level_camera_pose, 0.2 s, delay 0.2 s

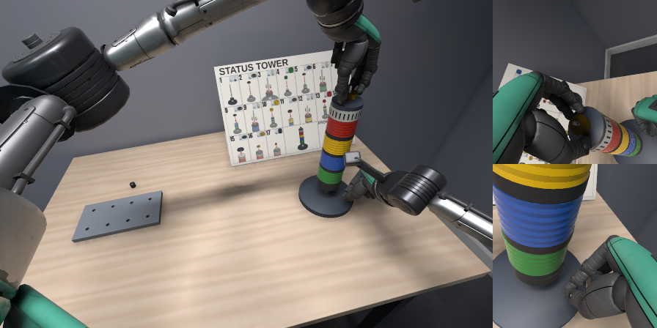R 219 466 381, -34 92 19, 47 -1 88, 0, tips 13 42 123, 17 50 125, 6 45 63, -10 43 56, -22 42 51. L 176 197 407, 0 100 1, -74 0 -67, 30, tips 15 -24 124, 24 -68 125, 6 -69 125, -10 -41 59, -21 -40 54. Base. Head 25 33. Camera 1256, -5 67 74, 100 7 0
R555616345466592519547499588000t500500500i500500500m500500500r500500500l500500500 L544549352500600501426500433030t500500500i500500500m500500500r500500500l500500500 B500500500 E500500

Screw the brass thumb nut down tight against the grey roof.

R555620345467592518548500588000t504521491i505478489 L545549353500600501506501400030i500499500r500500505l500501503
